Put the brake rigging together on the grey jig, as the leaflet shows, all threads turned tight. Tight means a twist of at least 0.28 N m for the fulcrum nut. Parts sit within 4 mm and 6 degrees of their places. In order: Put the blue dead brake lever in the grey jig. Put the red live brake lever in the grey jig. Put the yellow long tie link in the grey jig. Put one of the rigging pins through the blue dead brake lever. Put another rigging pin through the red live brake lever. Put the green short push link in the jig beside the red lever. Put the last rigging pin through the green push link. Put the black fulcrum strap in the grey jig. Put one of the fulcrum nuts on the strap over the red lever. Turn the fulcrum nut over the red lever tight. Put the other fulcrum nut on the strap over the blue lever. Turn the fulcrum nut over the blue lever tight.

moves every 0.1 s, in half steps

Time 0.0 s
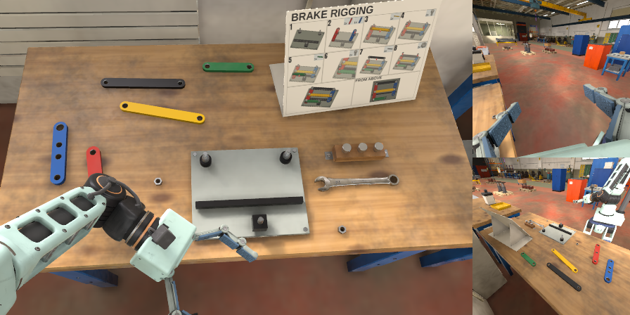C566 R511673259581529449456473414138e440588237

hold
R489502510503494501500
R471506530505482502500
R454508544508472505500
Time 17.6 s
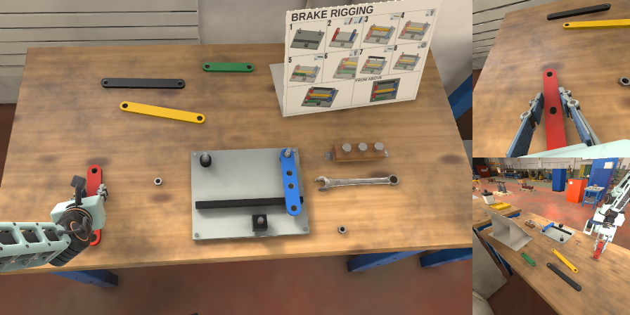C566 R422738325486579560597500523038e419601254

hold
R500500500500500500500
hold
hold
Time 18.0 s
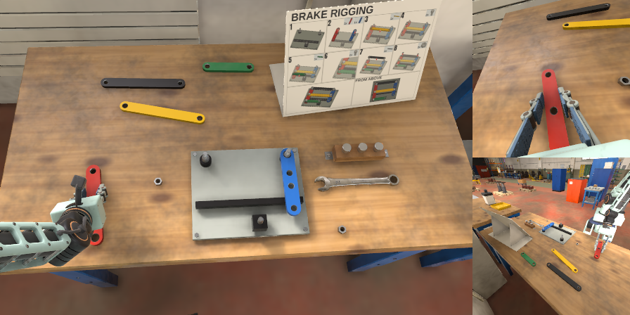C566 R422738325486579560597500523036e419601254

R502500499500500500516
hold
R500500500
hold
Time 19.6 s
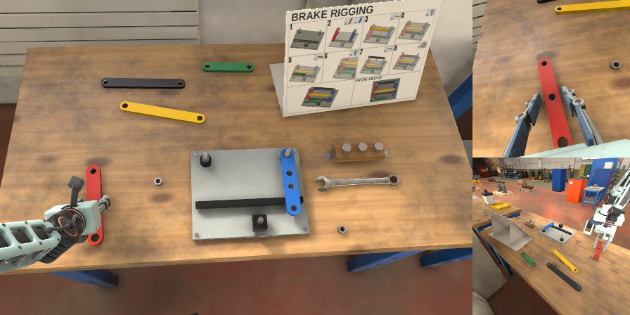C566 R423738318492587549599500516052e423597250

R500500500500500500460
R500500500500500500460
R500500500500500500460
R498500501500500500490
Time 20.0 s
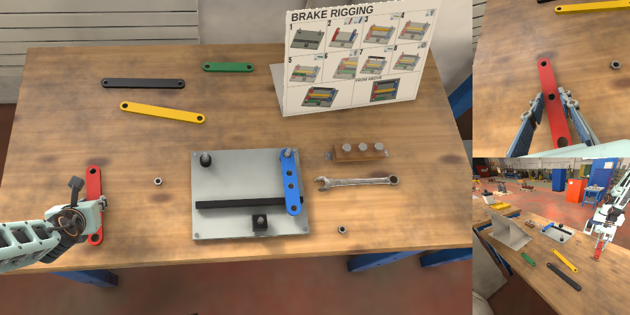C566 R423738318492587549599500516036e423597250

R498500501500500500490
R498500501500500500490
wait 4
R500500500
hold
hold
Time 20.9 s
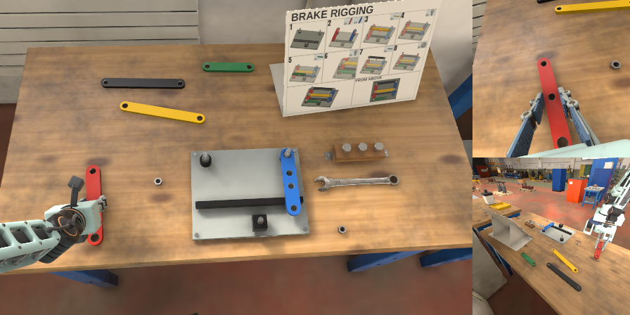C566 R423738318492587549599500516036e423597250

R502468499500502500500
R504438501498508501500
R514440503496520499500
R527462503491530499500
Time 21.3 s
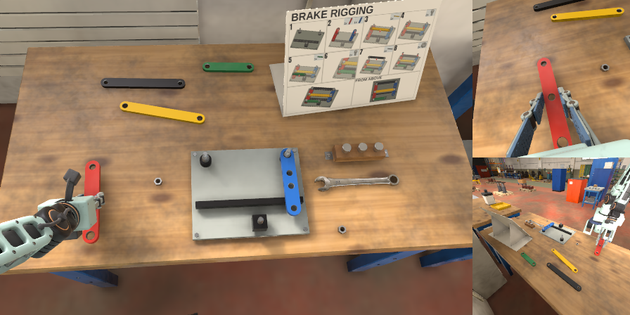C566 R424729318496588547600500509036e428591242

R529480504490536502500
R530484506492536501500
R529488504492536501500
R529488504492536503500
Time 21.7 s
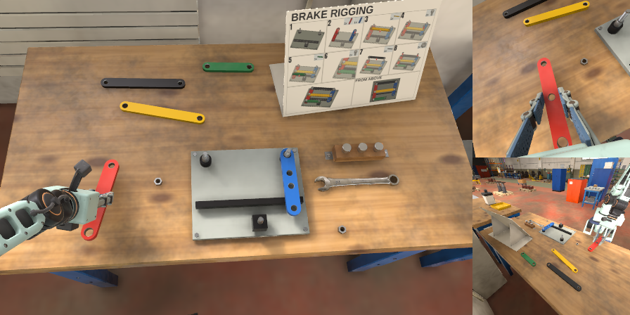C566 R431726319508592539598500481036e428591240

R532486505492538503500
R531486504492536503500
R529488504494536502500
R529490504494536502500e486508509
